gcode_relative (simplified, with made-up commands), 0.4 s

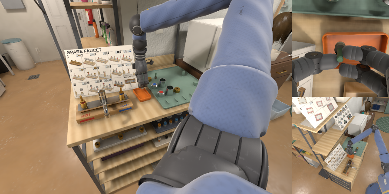R 531 -660 65, 0 0 -100, -83 56 0, 1, tips 0 -13 158, 15 11 160, -15 9 159. Base. Head -56 37. Camera 102 -81 520, 44 -66 -61, -83 -56 0

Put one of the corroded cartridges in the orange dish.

G91 G1 X-0.4 Y1.2 Z-5.0 A0.0 B0.0 C0.0 S0.0
